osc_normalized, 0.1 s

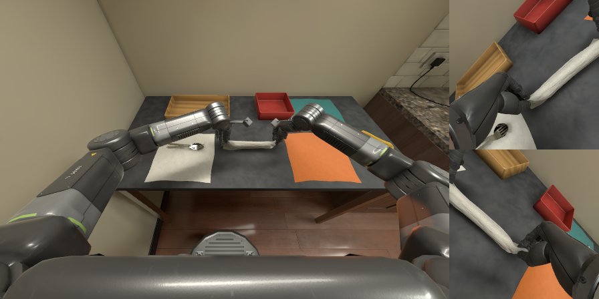R 522 -242 60, -13 0 -99, 98 17 -13, 0, tips 15 37 124, 22 50 126, 4 50 125, -13 47 122, -27 49 109. L 527 -10 61, -13 0 -99, -98 17 13, 0, tips 14 -38 125, 22 -51 126, 4 -51 126, -13 -47 122, -28 -49 109. Base. Head 0 53. Camera 69 -2 593, 60 0 -80, 0 -100 0

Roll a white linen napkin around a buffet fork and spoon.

[0.008, -0.001, 0.019, 0.002, 0.022, -0.001, 1.00, 0.000, 0.000, 0.000, 0.000, 0.000, 0.000, 0.000, 0.000, 0.000, 0.000, 0.000, 0.000, 0.000, 0.000, 0.000, 0.004, 0.000, 0.019, 0.000, 0.028, 0.001, 1.00, 0.000, 0.000, 0.000, 0.000, 0.000, 0.000, 0.000, 0.000, 0.000, 0.000, 0.000, 0.000, 0.000, 0.000, 0.000, 0.000, 0.000, 0.000, 0.000, 0.000]
